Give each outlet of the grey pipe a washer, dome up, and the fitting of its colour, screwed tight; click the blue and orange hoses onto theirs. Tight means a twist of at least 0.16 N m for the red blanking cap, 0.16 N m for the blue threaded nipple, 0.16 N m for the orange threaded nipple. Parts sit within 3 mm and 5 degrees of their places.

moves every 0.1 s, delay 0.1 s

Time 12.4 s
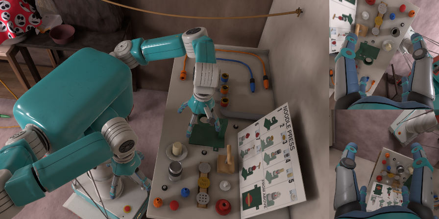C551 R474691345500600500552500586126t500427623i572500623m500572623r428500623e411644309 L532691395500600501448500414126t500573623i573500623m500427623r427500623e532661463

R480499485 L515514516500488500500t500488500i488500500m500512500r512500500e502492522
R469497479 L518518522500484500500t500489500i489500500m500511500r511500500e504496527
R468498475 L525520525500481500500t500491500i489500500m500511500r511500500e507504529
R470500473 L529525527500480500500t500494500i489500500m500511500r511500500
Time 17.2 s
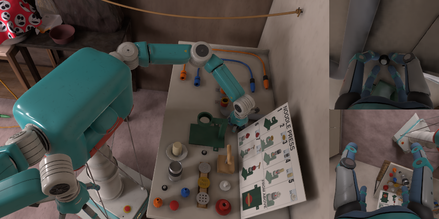C551 R444690319500600500551500586126t500427623i572500623m500572623r428500623e376656300 L592782454507598518589502454030t500522623i522500623m500478623r479500622e541700492

hold
L500501501r498500501
L500503501
hold
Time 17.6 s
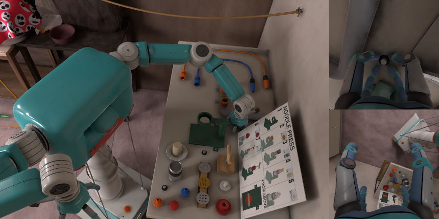C551 R444690319500600500551500586126t500427623i572500623m500572623r428500623e376656300 L592782454507598518589502454030t500522623i522500623m500478623r480500622e542700492

Lr497500502
Lr496500503
hold
Lt500495500i496500500m500504500r500500502
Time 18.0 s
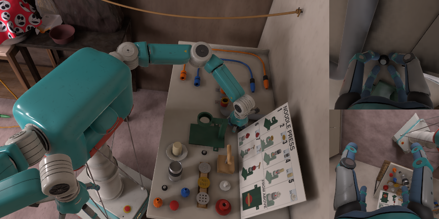C551 R443690319500600500551500586126t500427623i572500623m500572623r428500623e376656300 L592782454507598517589502454030t500522623i522500623m500478623r481500622e542701492

Lt500494500r503500501
Lt500494500i495500500m500505500r503500501
Lt500494500i495500500m500505500r503500501
Lt500494500i495500500m500505500r503500501
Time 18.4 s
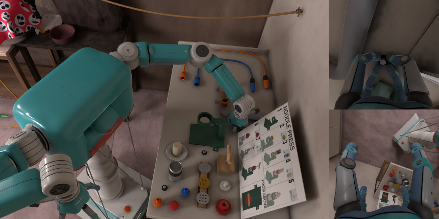C551 R444691319500600500551500586126t500427623i572500623m500572623r428500623e376656300 L592782454507598517589502454020t500515623i518500623m500483623r484500622e542701492

Lt500494500i495500500m500505500r503500501
Lt500494500i495500500m500505500r503500501
Lt500494499i500500499m500502499
Lt500498499i497500499m500503499r501500500
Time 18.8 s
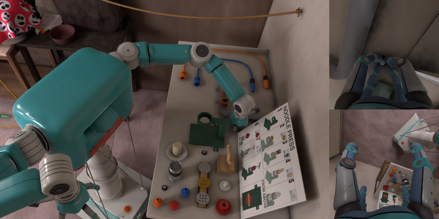C551 R443690319500600500551500586126t500427623i572500623m500572623r428500623e376656300 L592782454507598517589502454011t500510624i515500624m500485624r487500623e542700492

L499503502t500496497i493500497m500507497r504500498
L499501502
L499491502
L499478502
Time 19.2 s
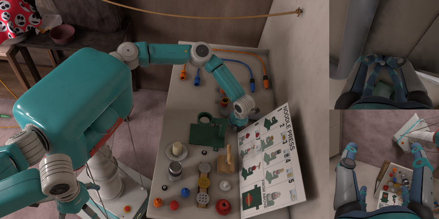C551 R444690319500600500551500586126t500427623i572500623m500572623r428500623e376656300 L592782454507598518589502454011t500510624i513500624m500485624r488500623e542700492

L499461503
L498452507499501501500e498471514
L498456520497501501500
L497466536496500501500
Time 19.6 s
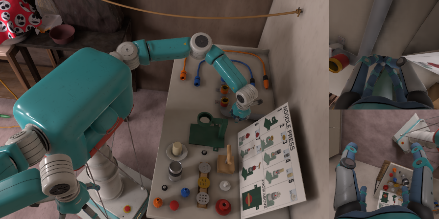C551 R444690319500600500551500586126t500427623i572500623m500572623r428500623e376656300 L592766456506598516588502453009t500508623i511500623m500486624r489500622e541692496

L496479548496499502500
L495488553497500502500
L495492555497500501500
L496492554497500501500
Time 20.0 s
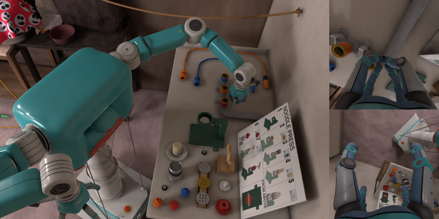C551 R444690319500600500551500586126t500427623i572500623m500572623r428500623e376656300 L590758477504599511588502453009t500508623i511500623m500486624r489500622e535685514

L496492556497500502500
L495492555496500502500
L495493555496500501500
L496492555497500501500
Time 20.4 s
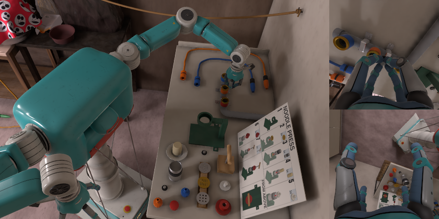C551 R444690319500600500551500586126t500427623i572500623m500572623r428500623e376656300 L588755501502600506588501453009t500508623i511500623m500486624r489500622e526682529

L496492553497500501500
L496493550497500501500
L497495539498500501500
L498496526
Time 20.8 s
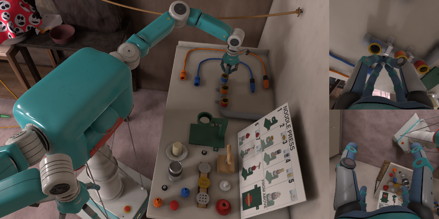C551 R444690319500600500551500586126t500427623i572500623m500572623r428500623e376656300 L586752523500600501588500453009t500508623i511500623m500486624r489500622e518680538

L499497513499500500500
L499498504
hold
hold
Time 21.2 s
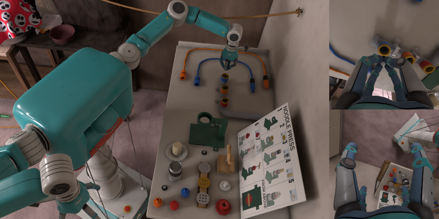C551 R444690319500600500551500586126t500427623i572500623m500572623r428500623e376656300 L586752528500600500588500453009t500508623i511500623m500486624r489500622e516680540

L501508499
L502517499
L501522499
L500521500
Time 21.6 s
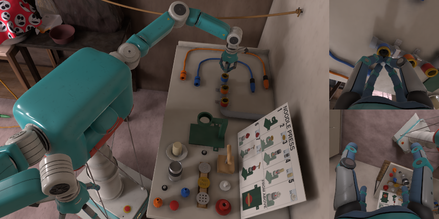C551 R444690319500600500551500586126t500427623i572500623m500572623r428500623e376656300 L586757528500600500588500453009t500508623i511500623m500486624r489500622e517681539

L499517500
L500512500
L500506500
hold
